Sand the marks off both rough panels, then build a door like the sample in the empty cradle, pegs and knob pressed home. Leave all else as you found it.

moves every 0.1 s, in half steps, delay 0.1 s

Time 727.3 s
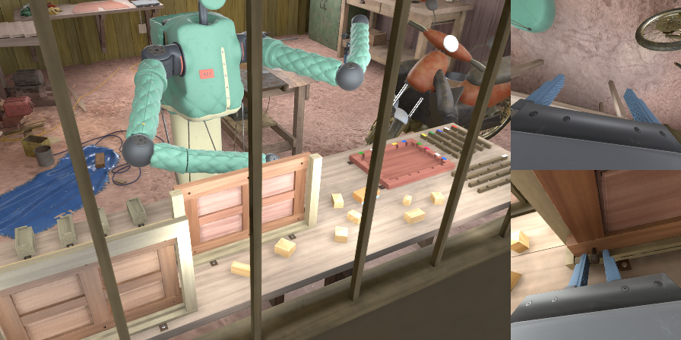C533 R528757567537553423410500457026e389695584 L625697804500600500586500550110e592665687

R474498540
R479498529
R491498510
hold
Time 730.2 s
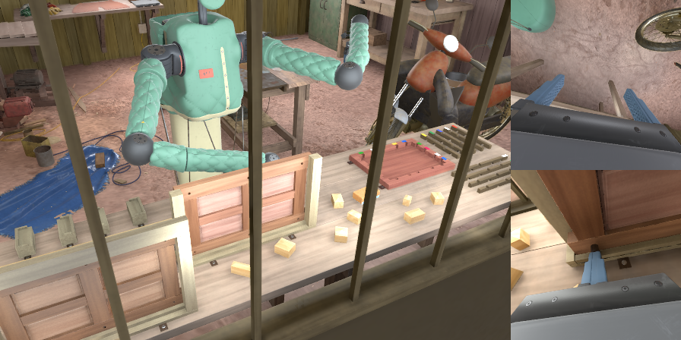C533 R528757568537554424410500456000e389695584 L625697804500600500586500550110e591666687

R495494488
R489486501
R479474515501502498500
R464464525505504497528
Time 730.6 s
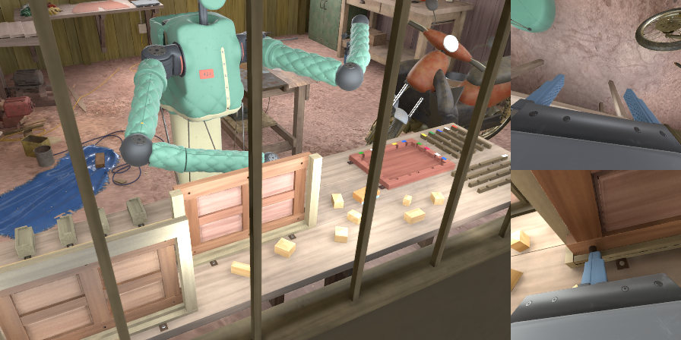C533 R527756568537553424410500457000e387695583 L625697803500600500586500550110e591666687

R439460524512510495500e461484497
R419466514519516493500
R404472501524520490500
R395478490526520491500
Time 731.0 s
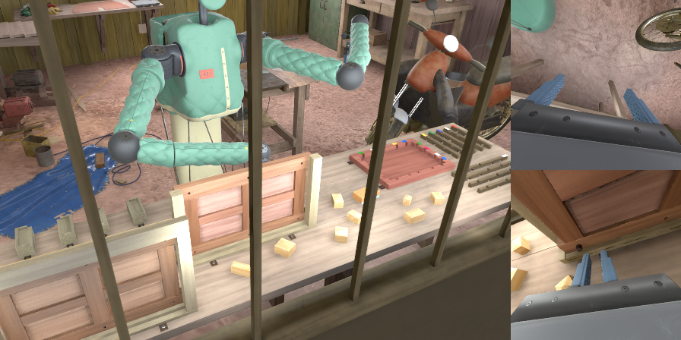C533 R513749572532560427407508465028e377691583 L625697804500600500586500550110e592665687

R392480483528520491500
R392482479528522490500
R399482476526522491500
R396482470528522491500e408478521
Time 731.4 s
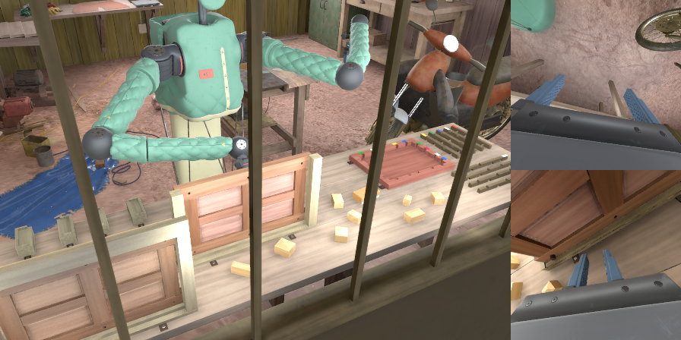C533 R490745568526572435403520483028e355689585 L625697804500600500586500550110e592665688

R401482467526520491500e410474523
R402482463526520491500e415478527
R404484459526520491500e421478529
R407484456526520491500e424476530
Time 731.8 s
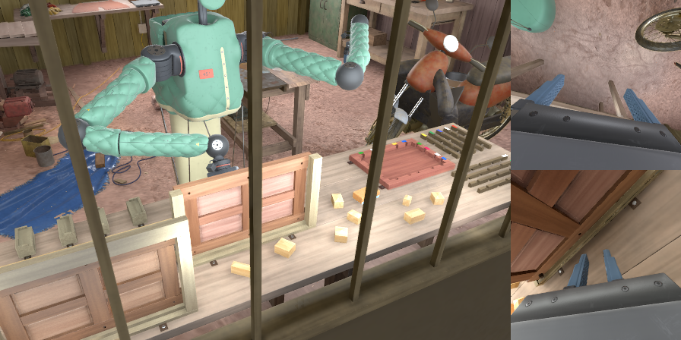C533 R469742560522582447404528503028e333683591 L625697804500600500586500550110e592665688

R406486451528520491500
R408486450528520491500
R410488444528522490500
R416488444526520489500
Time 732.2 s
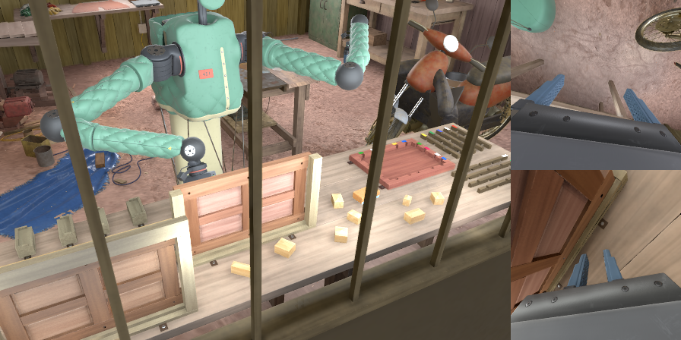C533 R449739549521590461408532524028e316678599 L624697804500600500586500550110e592665687

R419490441526520491500
R421490437528522491500
R426494434528522491500e490488505
R432496432528522490500e498496501
